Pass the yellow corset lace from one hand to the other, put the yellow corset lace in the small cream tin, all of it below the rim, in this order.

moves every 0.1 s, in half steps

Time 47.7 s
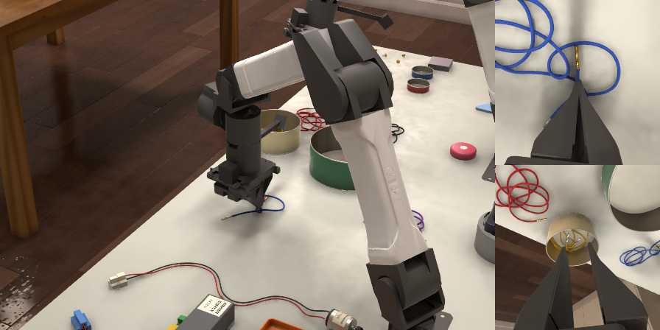C530 R538657615477597493535501406023 L509691555498600507579506438000

L510502497499506498500
hold
hold
L511502494498504496522
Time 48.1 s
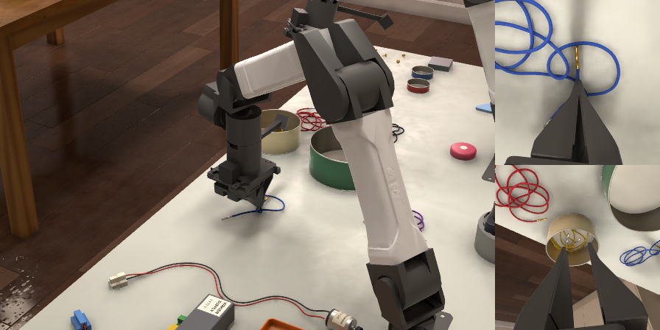C530 R538657615477597493535501406023 L509691555498600507578506438000

hold
hold
hold
L507498492496506497500
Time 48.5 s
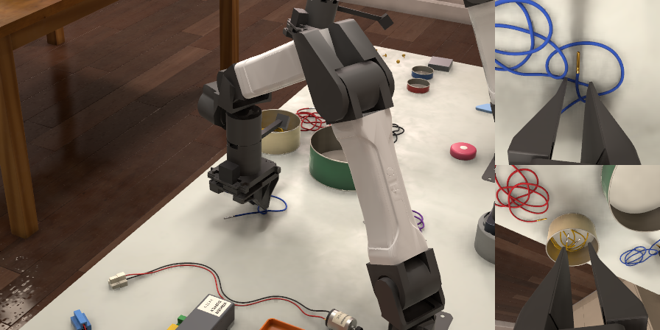C530 R538657615477597493535501406023 L509691556498600508578506437022

L505478493497514499500
L496460489496524500500
L471458477496536502500
L449466464496544502500
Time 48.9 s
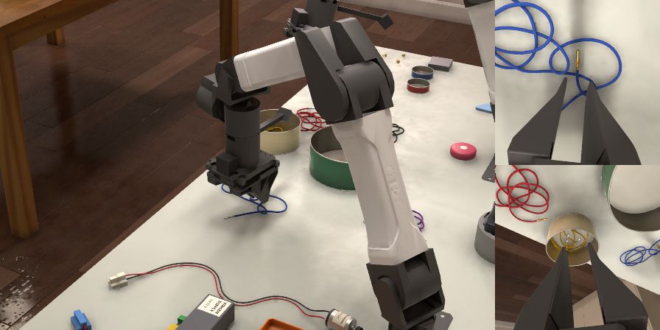C530 R538657615477597493535501406023 L508687556497600508574508433022

L429488450494550501500
L430508447493552499500
L448528455493546499500
R500498500 L469542464
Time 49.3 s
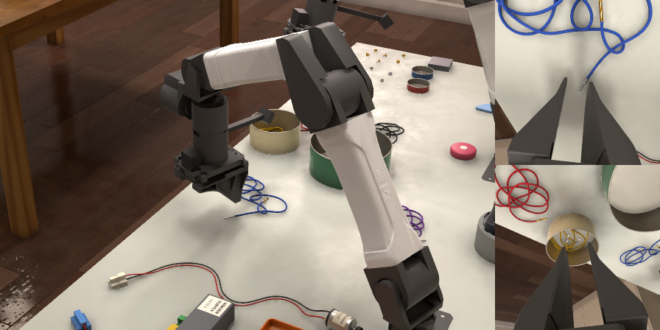C530 R538657615477597493535501406023 L496686550497600507560508420022

L487546477
L496540489
L496528497
hold
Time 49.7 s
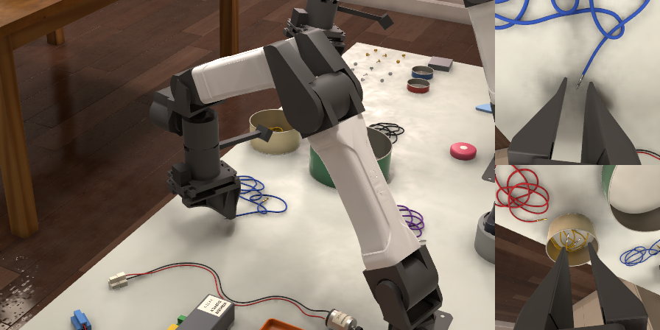C530 R538657615477597493535501406023 L495692547499600505553505415022

hold
hold
hold
hold
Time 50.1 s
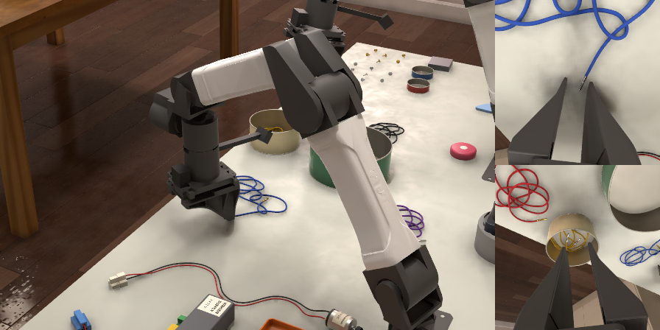C530 R538657615477597493535501406023 L494692547498600506552506415022

L500504500502502499478
hold
hold
hold
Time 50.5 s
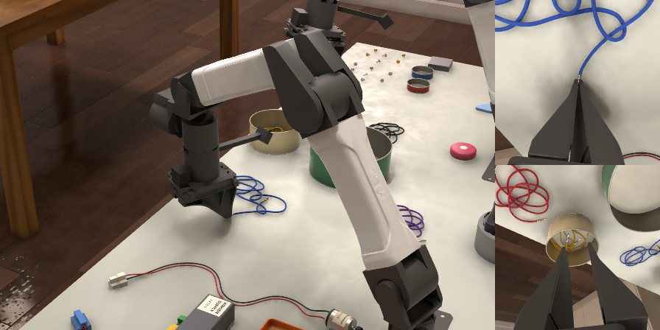C530 R538657615477597493535501406023 L494692547498600506552506415002

L500500504500510500500
L498494508500526500500
L496490514500542500500
L498486513499554498500
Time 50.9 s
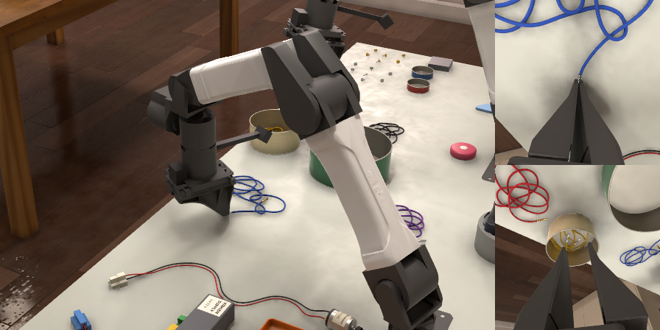C530 R538657615477597493535501406023 L493691549497600507547507412002

L506490511498560496500
L511494508497564495500
L515498506497566495500
L515500506497566495500
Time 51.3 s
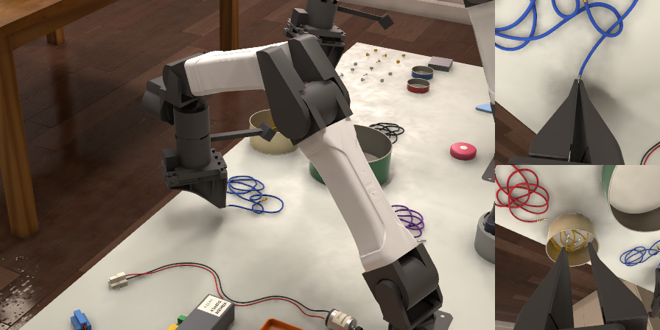C530 R538657615477597493535501406023 L492690552498600507522508403002

L516500507497566495500
L514500508496566497500
L514502508496566497500
L515506506495566496500
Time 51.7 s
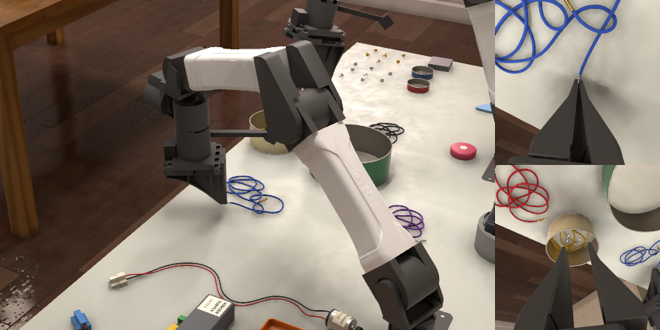C530 R538657615477597493535501406023 L493690555500600507493507400002

L513510507495566496500
L514512504497566495500
L513510502497556495500
L512508498497542495500
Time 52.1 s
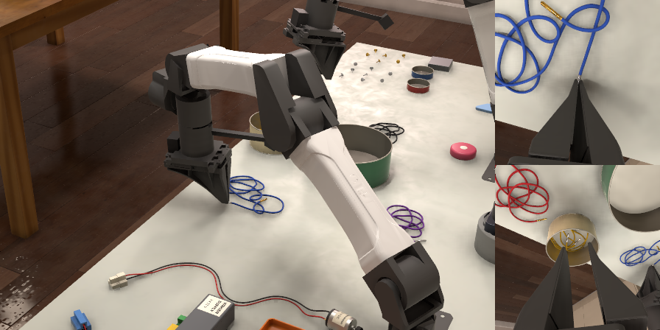C530 R538657615477597493535501406023 L494691557502600506466506406002

L509504495
hold
hold
hold
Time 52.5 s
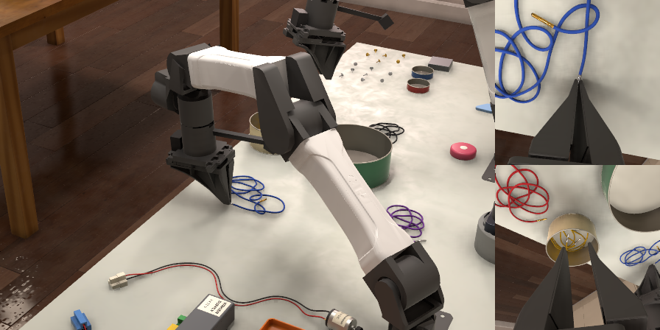C530 R538657615477597493535501406023 L494691556503600505456506410002

L504502498501502497520
hold
hold
hold
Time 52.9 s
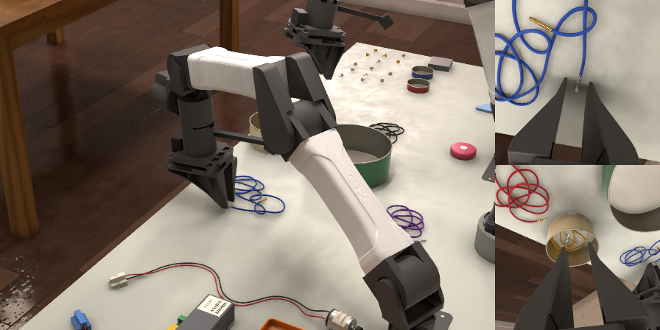C530 R538657615477597493535501406023 L494692556504600504456506410022

L504500503502502499500
L503484501
L503460501
L505430488
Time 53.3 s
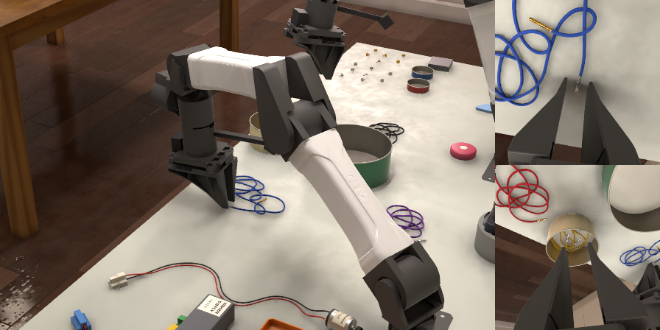C530 R538657615477597493535501406023 L494691556503600505456506410022

L514406467
L529398436
L540400412
L546410397
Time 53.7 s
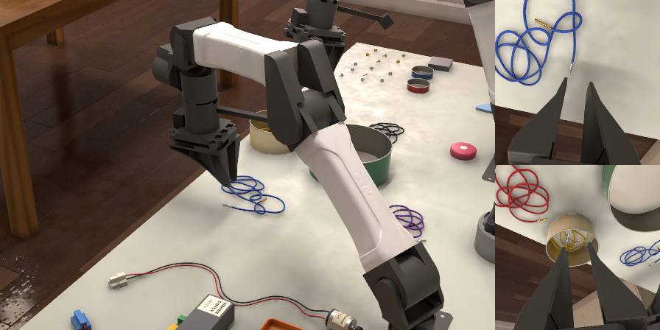C530 R538657615477597493535501406023 L496677550503600506456506410022

L547414394
L542424406
L538436420
L530456442
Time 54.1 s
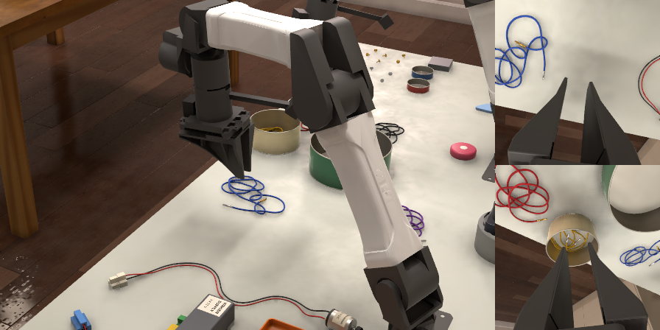C530 R538657615477597493535501406023 L502665536503600505457506410022

L519474464
hold
hold
hold
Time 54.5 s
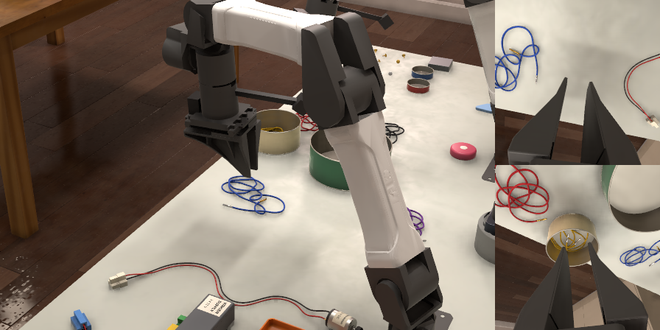C530 R538657615477597493535501406023 L504662531504600504456506410022

hold
hold
hold
hold
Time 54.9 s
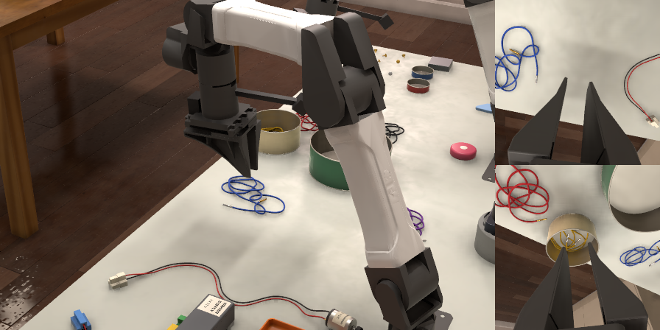C530 R538657615477597493535501406023 L504662531504600504456506410022

hold
hold
hold
hold
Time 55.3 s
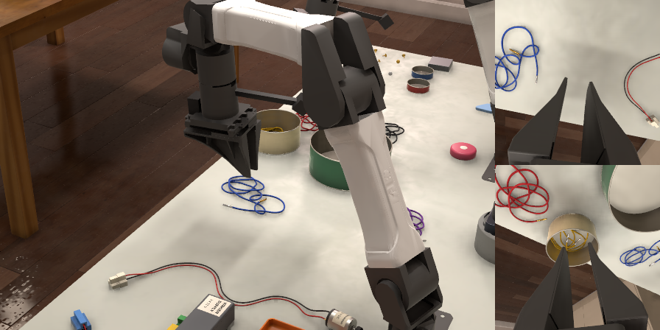C530 R538657615477597493535501406023 L504662531504600504456506410022

hold
hold
hold
hold
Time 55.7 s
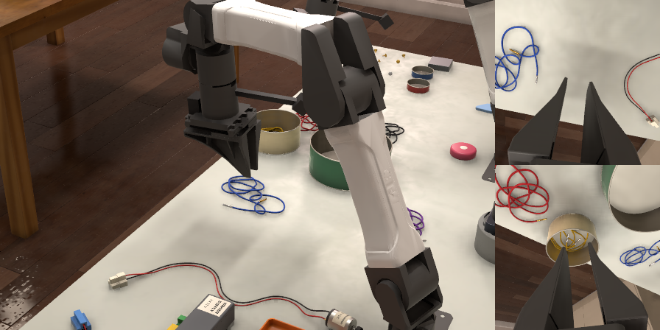C530 R538657615477597493535501406023 L504662531504600504456506410022

done
